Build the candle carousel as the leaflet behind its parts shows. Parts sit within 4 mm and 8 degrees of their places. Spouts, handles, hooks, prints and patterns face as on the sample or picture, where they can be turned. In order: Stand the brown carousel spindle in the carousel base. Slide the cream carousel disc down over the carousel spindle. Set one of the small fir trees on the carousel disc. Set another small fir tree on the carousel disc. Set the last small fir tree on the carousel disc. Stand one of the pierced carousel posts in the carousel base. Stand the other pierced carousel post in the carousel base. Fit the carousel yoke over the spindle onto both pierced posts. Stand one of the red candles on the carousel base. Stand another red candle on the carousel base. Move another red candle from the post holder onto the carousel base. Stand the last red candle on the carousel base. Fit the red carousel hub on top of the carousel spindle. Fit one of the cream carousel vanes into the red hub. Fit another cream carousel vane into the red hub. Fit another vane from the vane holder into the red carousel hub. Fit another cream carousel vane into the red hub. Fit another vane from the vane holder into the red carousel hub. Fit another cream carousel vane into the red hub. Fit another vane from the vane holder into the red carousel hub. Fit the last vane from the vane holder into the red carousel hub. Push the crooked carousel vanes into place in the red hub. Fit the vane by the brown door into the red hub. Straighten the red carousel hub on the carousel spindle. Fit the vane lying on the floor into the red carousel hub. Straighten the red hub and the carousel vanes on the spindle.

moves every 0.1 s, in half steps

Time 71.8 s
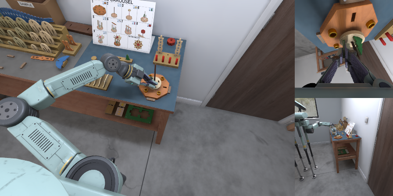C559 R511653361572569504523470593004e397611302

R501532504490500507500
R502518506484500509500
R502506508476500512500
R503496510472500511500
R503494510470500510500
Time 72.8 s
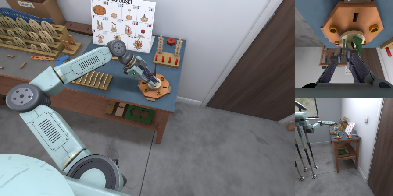C559 R512651364565574483526499597013e406607312

hold
R500500500
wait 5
R500502500
R500504500
hold
hold
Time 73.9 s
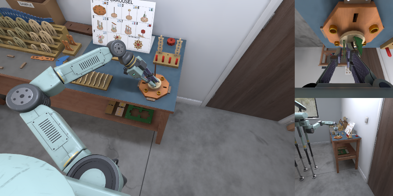C559 R512652364566574484525499597013e406607312

hold
R489496504
R477492505
R461488510
R452484509500500500508
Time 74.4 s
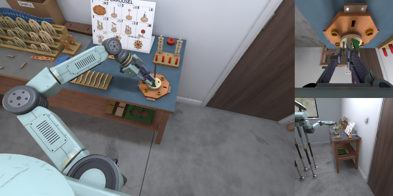C559 R506650366566574484525499597013e404607310

R452476494499498503500e479494473
R463470476500498506500e479480467
R478466459501500510500e485466467
R488468451502500512500
R495476459501500508500
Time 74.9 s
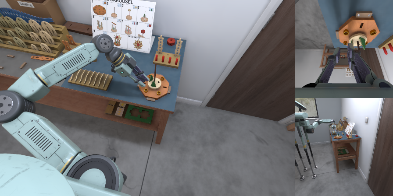C559 R499642357560578485524500597021e400601302

R499484471499500504500
R500492487
hold
R500500500500500500500
hold
hold
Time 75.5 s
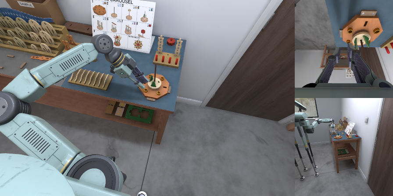C559 R498640355559579485524500597021e399598299

B504503500
B511510500
B521517500
B529524500
B536529500
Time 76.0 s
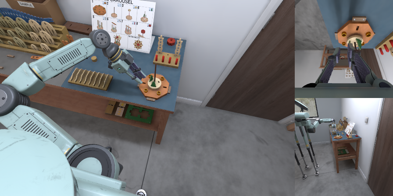C559 R494640363559579485524500597021e395598308

B542534500
B546538500
B549541500
B551542500
B550540500
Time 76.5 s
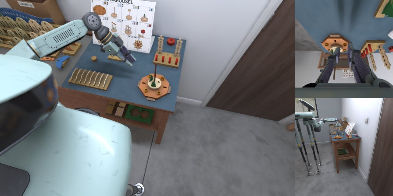C559 R481640392560579485524500597021e382598336

B550540500
B545537500
B541534500
B534528500
B528522500
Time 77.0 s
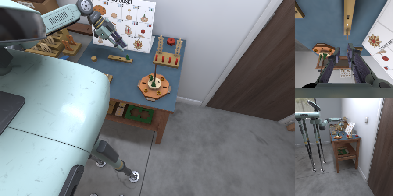C559 R468640419560579485524500597021e369598364

B520516500
B512510500
hold
hold
hold
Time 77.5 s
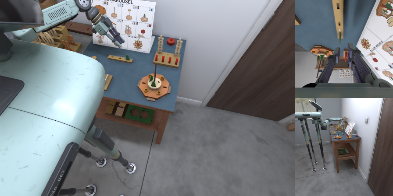C559 R465640426560579485524500597021e366598370

hold
hold
hold
R500510494
R503522489501500502500
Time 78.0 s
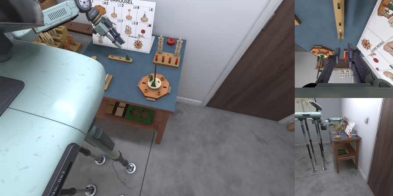C559 R465642425559579485524500597021e366598370

R507540481501500504500
R510548480502500506500
R513542483
R512528492
R509514495
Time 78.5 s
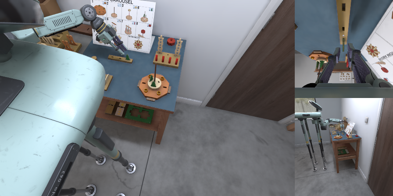C559 R468651421557581486524500597021e365599370

R506506498
R502502499
hold
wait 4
R500498500
hold
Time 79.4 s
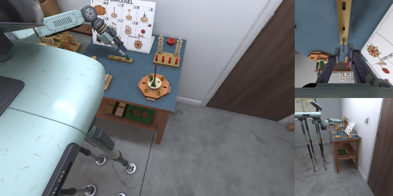C559 R469651421557581486524500597021e366599370

hold
hold
R506506498
R511514496
R519524494500502500500
R523530493
